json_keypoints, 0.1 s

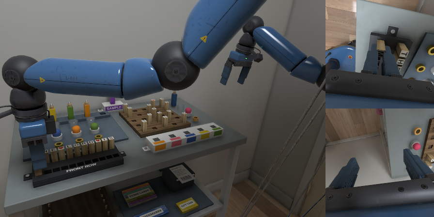R 455 -85 1028, 17 6 -98, -1 100 6, 94. L 357 655 907, 0 0 -100, 100 0 0, 14. Base. Camera -182 630 1255, 79 -47 -38, -49 -87 6
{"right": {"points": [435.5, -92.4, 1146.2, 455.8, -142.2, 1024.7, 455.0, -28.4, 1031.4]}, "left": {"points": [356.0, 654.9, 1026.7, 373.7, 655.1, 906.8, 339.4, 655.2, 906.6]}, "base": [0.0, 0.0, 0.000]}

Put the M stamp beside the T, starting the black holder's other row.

{"right": {"points": [435.6, -92.4, 1146.1, 455.9, -142.2, 1024.6, 455.0, -28.4, 1031.3]}, "left": {"points": [355.9, 655.0, 1021.3, 366.8, 655.3, 901.4, 346.5, 655.3, 901.3]}, "base": [0.0, -0.1, 0.000]}
